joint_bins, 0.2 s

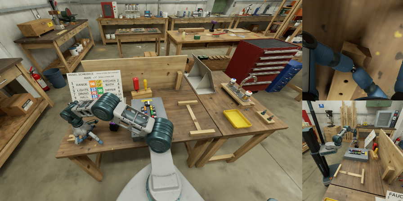R joints 33 -70 57 65 0 58 -83, 601 211 16, 0 0 -100, -51 86 0, 6, tips 0 -12 127, 112 0 147, 0 13 127, -113 0 147. Torso joints 575. Base. Head -38 43. Camera 6 112 753, 58 -45 -68, -61 -79 0

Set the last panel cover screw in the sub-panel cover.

128 128 124 129 128 131 128 0 128 128 128 126 128 129 128 128 128 131 128 130 128 128 128 128 128 128
